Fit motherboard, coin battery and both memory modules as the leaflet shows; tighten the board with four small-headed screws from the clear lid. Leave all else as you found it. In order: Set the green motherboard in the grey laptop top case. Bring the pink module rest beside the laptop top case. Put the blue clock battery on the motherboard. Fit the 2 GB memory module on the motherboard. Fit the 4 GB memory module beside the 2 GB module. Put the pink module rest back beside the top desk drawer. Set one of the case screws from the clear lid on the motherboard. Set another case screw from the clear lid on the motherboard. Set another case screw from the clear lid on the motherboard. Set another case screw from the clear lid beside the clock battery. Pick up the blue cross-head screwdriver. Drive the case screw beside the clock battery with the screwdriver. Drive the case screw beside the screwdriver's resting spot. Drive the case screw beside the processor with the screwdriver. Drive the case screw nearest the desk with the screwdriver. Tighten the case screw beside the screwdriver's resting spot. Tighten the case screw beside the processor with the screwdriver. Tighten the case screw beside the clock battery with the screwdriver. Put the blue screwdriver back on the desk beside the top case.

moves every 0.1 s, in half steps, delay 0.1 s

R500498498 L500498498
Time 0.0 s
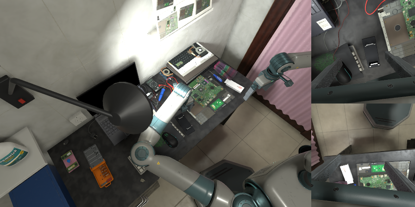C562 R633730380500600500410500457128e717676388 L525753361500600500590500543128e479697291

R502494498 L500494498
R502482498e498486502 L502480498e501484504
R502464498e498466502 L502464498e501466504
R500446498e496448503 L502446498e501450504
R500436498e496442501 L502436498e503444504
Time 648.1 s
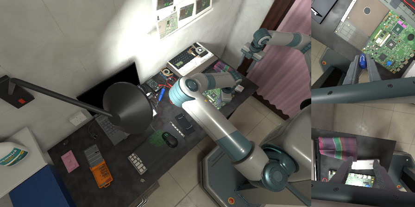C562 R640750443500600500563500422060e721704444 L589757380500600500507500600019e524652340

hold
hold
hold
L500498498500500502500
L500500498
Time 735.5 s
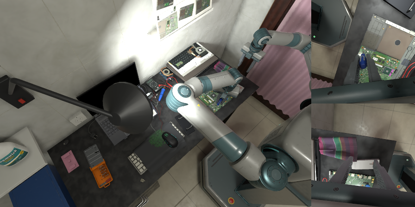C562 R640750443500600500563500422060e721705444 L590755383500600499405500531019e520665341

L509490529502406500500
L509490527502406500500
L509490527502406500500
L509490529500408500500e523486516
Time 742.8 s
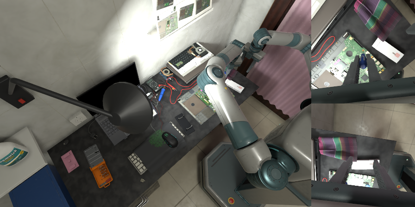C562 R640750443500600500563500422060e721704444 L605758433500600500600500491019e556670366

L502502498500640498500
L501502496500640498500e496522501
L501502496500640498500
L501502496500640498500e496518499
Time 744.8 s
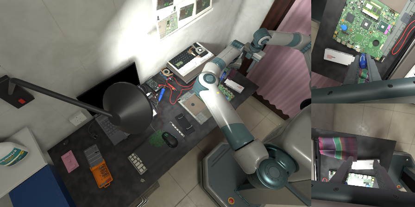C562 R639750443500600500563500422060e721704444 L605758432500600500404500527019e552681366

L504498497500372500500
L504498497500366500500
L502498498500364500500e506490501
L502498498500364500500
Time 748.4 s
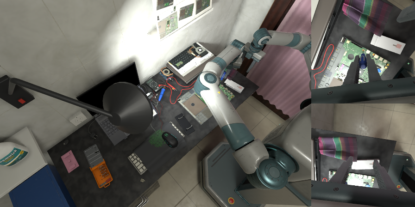C562 R639750443500600500563500422060e721705444 L605758433500600500594500465019e554681366

L501502496502638498500
L501502496502638498500
L501502496500638500500e505512503
L501502496500638500500
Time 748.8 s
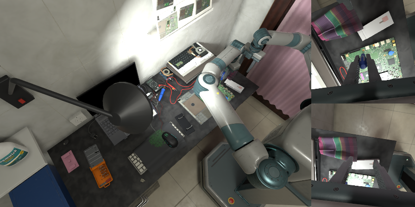C562 R639750443500600500563500422060e721705444 L606758433500600500536500407019e553682366

L501502496500638500500
L501502494500638498500e500508500
L499502494500638498500
L499502494500638498500
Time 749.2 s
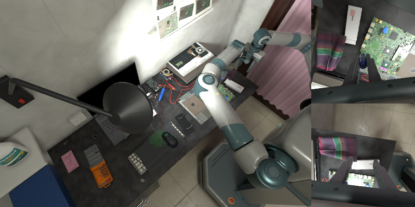C562 R640750443500600500563500422060e721705444 L606758433500600500454500411019e553683366

L499502494500638498500e500510500
L499502496498638500500
L499502496498638500500
L499502496498632500500e504512501
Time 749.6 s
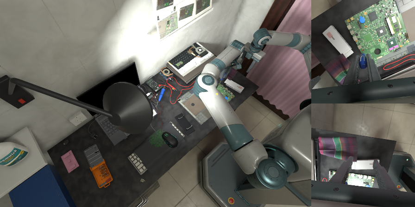C562 R640750443500600500563500422060e721705444 L605758432500600500403500477019e552684366

L497502496500596498500
L497502496500550498500
L499502496
hold
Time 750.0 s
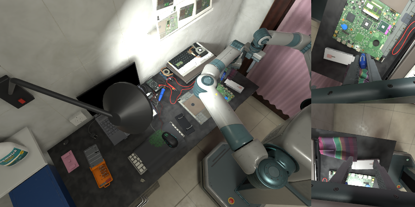C562 R639750443500600500563500422060e721704444 L605758432500600500404500528019e552685366

hold
L501500496500454500500
L501498496500406500500e504498501
L501498496500374500500
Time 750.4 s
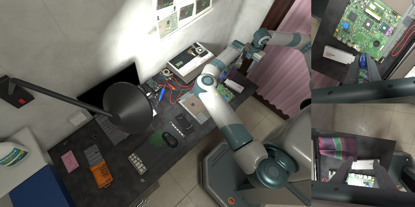C562 R640750443500600500563500422060e721704444 L605758432500600500401500514019e552685366

L502498498500366498500e504494501
L502498498500364500500
L502498498500364500500
L502498498500364500500e507498503
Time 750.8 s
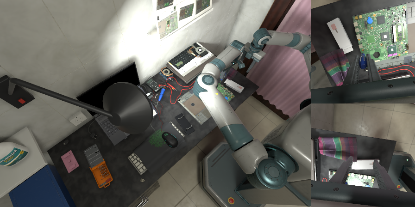C562 R640750443500600500563500422060e721705444 L606758432500600500423500436019e552683366

L502498500500364498500
L500498500500364498500
L500498500500364500500e506496501
L500498500500364500500
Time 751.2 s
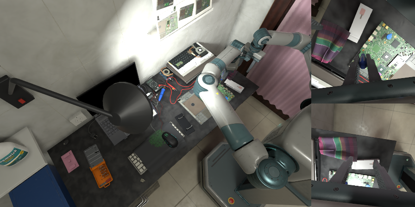C562 R639750443500600500563500422060e721704444 L606758433500600500498500400019e553683366

L500498500500364500500
L500498498500364500500e504494501
L500498498502364500500
L498498498502364500500
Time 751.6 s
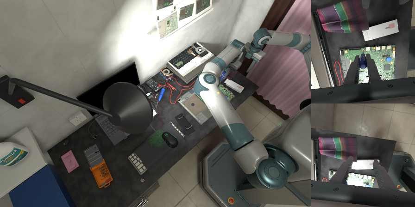C562 R639750443500600500563500422060e721705444 L606758433500600500574500432019e553682366

L498498498502364500500e505498503
L498498498500364500500
L498498498500364500500e504490499
L497498496502364500500
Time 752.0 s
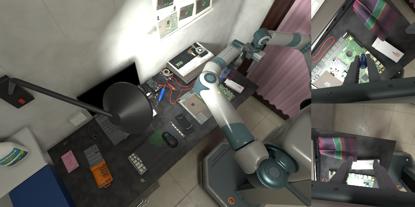C562 R640750443500600500563500422060e721705444 L605758433500600500599500511019e553680366

L497498496502364500500
L497498496500364500500e507490503
L497498496500364500500
L499498494500364502500
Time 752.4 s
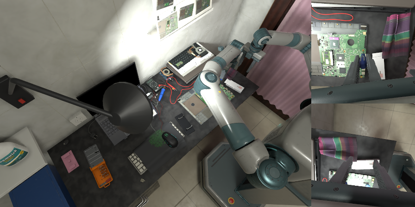C562 R639750443500600500563500422060e721705444 L605758433500600500558500582019e553679366

L499498494500364502500e506488501
L499498494500370502500
L499500496500440500500e502510502
L499502496500532500500e498532502
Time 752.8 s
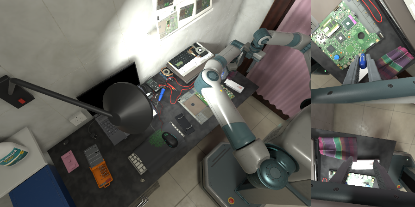C562 R640750443500600500563500422060e721704444 L605758433500600500480500598019e554676366

L500502498500602500500
L500502498500630500500
L500502500500638500500
L500502500500638500500e505518503
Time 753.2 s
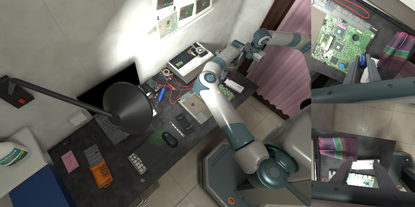C562 R639750443500600500563500422060e721704444 L605758433500600500536500593019e553680366

L500502500500638500500
L502502498500638500500e504508501
L502502498500638500500
L502502498500638500500
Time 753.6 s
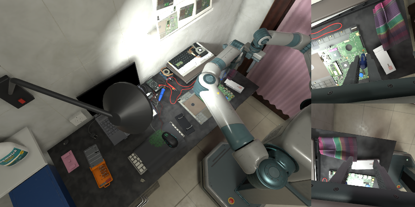C562 R640750443500600500563500422060e721705444 L605758433500600500594500535019e553682366

L502502498500638500500e507512505
L502502498500640500500
L502502498500640500500
L501502496500638500500e502510500
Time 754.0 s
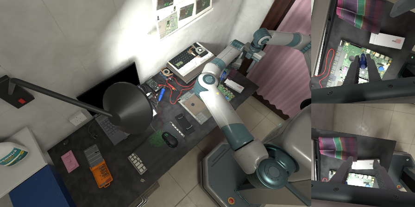C562 R639750443500600500563500422060e721704444 L605758433500600500588500452019e553683366

L501502496500638500500
L501502496500638500500e502504500
L501502496500638500500
L501502496500638500500
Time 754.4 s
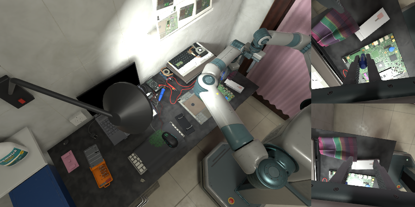C562 R640750443500600500563500422060e721705444 L606758433500600500522500402019e553684366

L501502494500638498500e500512500
L499502494500638498500
L499502494500638498500e500504500
L499502494500638500500
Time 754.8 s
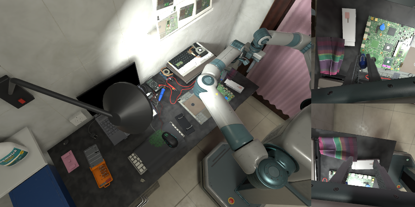C562 R639750443500600500563500422060e721704444 L606758432500600500441500419019e553685366

L499502496500638500500
L497502496500638500500
L497502496498638498500e502510502
L497502496498610498500
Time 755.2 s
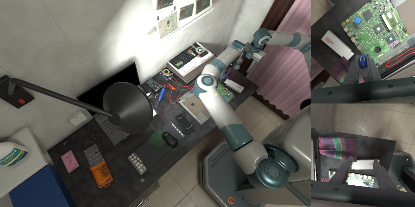C562 R640750443500600500563500422060e721704444 L605758432500600500400500491019e552685366

L499502496500564500500
hold
hold
hold
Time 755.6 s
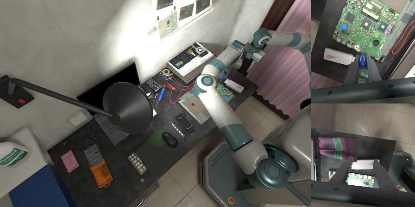C562 R640750443500600500563500422060e721704444 L605758432499600500404499528019e552685366

L500500498498454498500
Re498502500 L502498498500406498500e507500503
L502498498500374500500
L501498496500366500500
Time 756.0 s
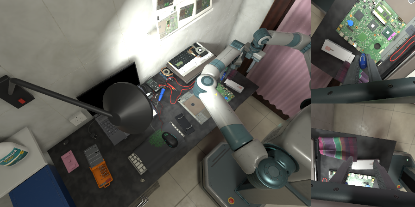C562 R640750443500600500563500422060e721704444 L605758432500600500400500494019e552686366

L502498498500364500500e507498503
L502498498500364500500
L502498498500364500500
L502498498500364500500e507498503
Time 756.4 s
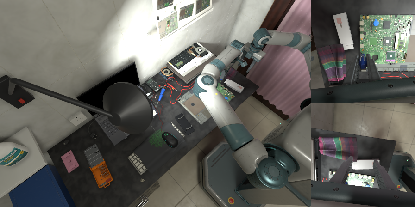C562 R639750443500600500563500422060e721704444 L606758433500600500438500421019e552685366

L502498500500364500500
L500498500500364500500
Re498504500 L500498500500364500500e507498503
L500498500502364500500
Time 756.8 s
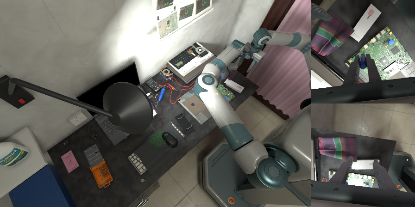C562 R640750443500600500563500422060e721704444 L606758433500600500519500402019e553684366

L498498498502364500500
L498498498502364500500e505494503
L498498498502364500500
L498498498500364500500
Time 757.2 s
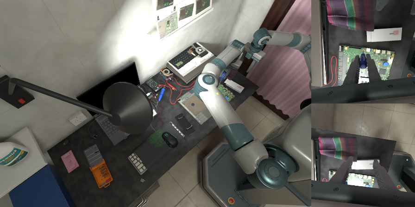C562 R640750443500600500563500422060e721705444 L605758433500600500586500449019e553683366

L498498498500364500500e507496503
L497498496500364500500
L497498496502364500500
L497498496502364500500e502496502
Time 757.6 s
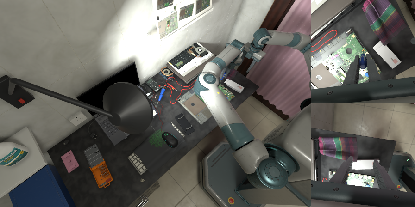C562 R640750443500600500563500422060e721704444 L605758433500600500595500531019e553682366

L497498496500364500500
L499498496500364500500
L499498494500364502500e504490499
L499498494500364502500
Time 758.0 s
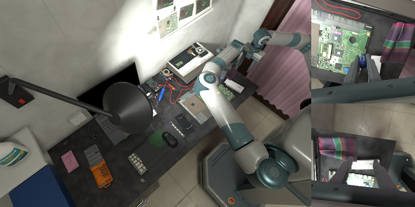C562 R640750443500600500563500422060e721705444 L605758433500600500539500592019e553681366

L499498494500370500500
L499500496500440500500
L499502496500532500500e505508503
L500502498500602500500
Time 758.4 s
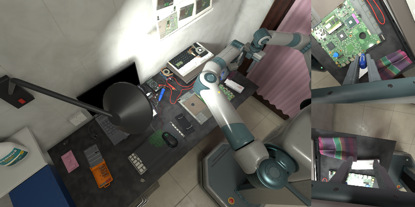C562 R640750443500600500563500422060e721705444 L605758433500600500481500598019e553679366

L500502498500630500500e507510505
L500502498500636500500
L500502500500638500500
L502502500500638500500e504512501
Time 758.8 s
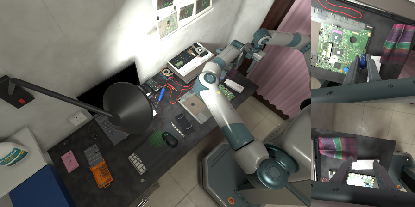C562 R640750443500600500563500422060e721705444 L605758433500600500555500584019e553680366

L502502500500638500500
L502502498500638500500
L502502498500638500500e507512505
L502502498500640500500
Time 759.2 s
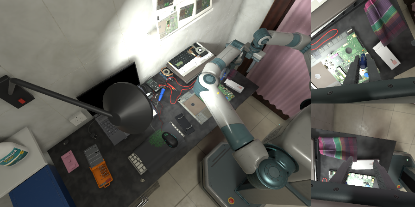C562 R640750443500600500563500422060e721705444 L605758433500600500599500514019e553682366

L502502498500640500500
L501502496500638500500e502510500
L501502496500638500500
L501502496500638500500
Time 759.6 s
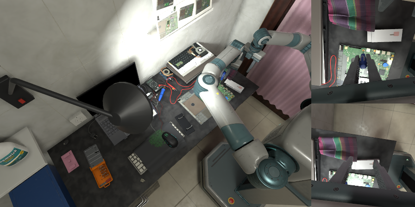C562 R640750443500600500563500422060e721705444 L606758433500600500576500435019e553683366

L501502496500638500500e502508500
L501502496500638500500
L501502494500638500500
L501502494500638500500e502508502
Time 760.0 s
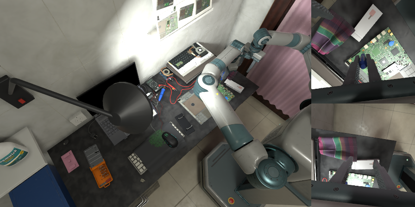C562 R640750443500600500563500422060e721705444 L606758433500600500501500400019e553684366

L499502494500638498500
L499502494500638498500
L499502496500638498500e500508502
L499502496500638500500
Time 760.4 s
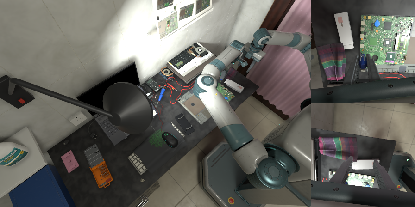C562 R639750443500600500563500422060e721704444 L606758432500600500426500433019e552685366

L499502496500638500500
L497502496500638500500e502508502
L497502496500610500500
L497502496500564498500
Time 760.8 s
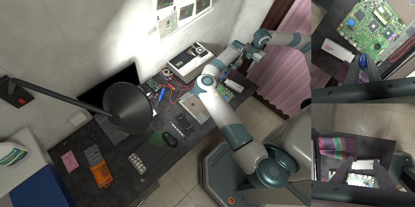C562 R640750443500600500563500422060e721704444 L605758432500600500401500511019e552685366

hold
hold
hold
L502502498498492500500
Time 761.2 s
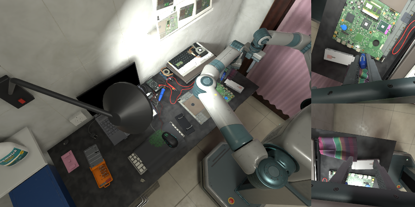C562 R640750443500600500563500422060e721704444 L605758432500600500404500529019e552686365

L502500498498454500500
Re498504500 L502498498500408500500e507498503
L501498496500378500500
L501498496500366500500
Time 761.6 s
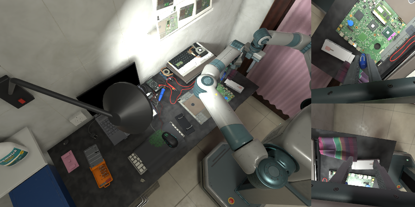C562 R640750443500600500563500422060e721704444 L605758432500600500400500494019e552686366

L502498498500364500500e507500503
L502498498500364500500
L502498498500364500500e507496503
L502498500500364500500
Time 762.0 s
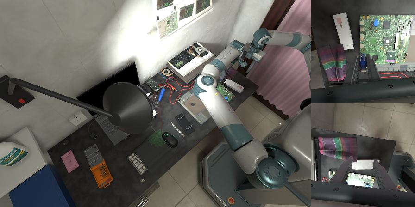C562 R639750443500600500563500422060e721705444 L606758432500600500439500421019e552685366

L502498500500364500500e509498505
L500498500500364500500
Re500500500 L500498500500364500500e507494503
L500498498500364500500
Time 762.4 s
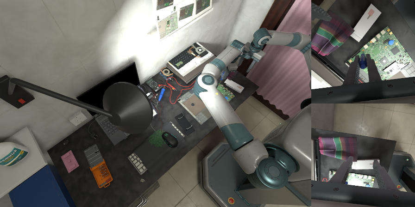C562 R639750443500600500563500422060e721704444 L606758433500600500519500402019e553684366

L500498498500364500500
L498498498500364500500e504494501
L498498498500364500500
L498498498500364500500
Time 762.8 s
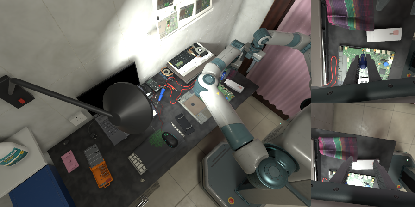C562 R640750443500600500563500422060e721704444 L605758433500600500586500449019e553683366

L498498498500364500500
L497498496500364500500e502494500
L497498496502364500500
L497498494502364502500
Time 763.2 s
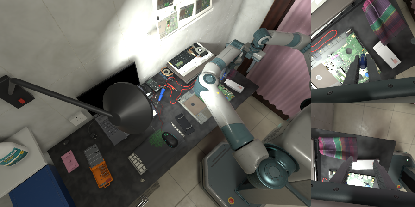C562 R640750443500600500563500422060e721705444 L605758433500600500595500531019e553682366

L497498494500364502500
L499498496500364500500e507494503
L499498496500364500500
L499498494500364500500
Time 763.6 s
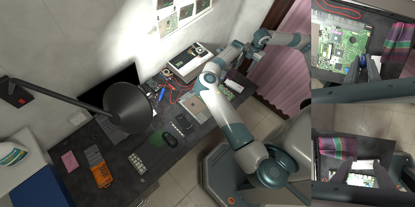C562 R640750443500600500563500422060e721705444 L605758433500600500539500592019e553681366

L499498494500370500500e504492501
L499502496500440500500
L500506498500532500500
L500508498500602502500
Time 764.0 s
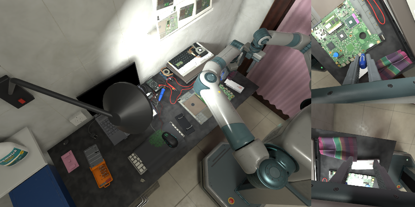C562 R640750443500600500563500422060e721705444 L605758433500600500481500598019e553679366

L500508498500630500500e505516503
L500506500500638500500e505516503
L500506500500638500500
L502506500500638500500e504514501
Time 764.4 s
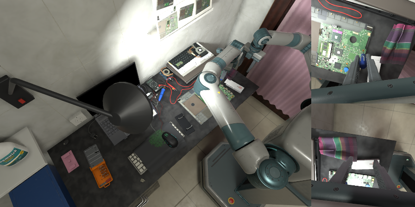C562 R640750443500600500563500422060e721704444 L605758433500600500555500584019e553680366

L502506498500638500500
L502506498500640500500
L502506498500640500500e502514502
L502506498500638500500
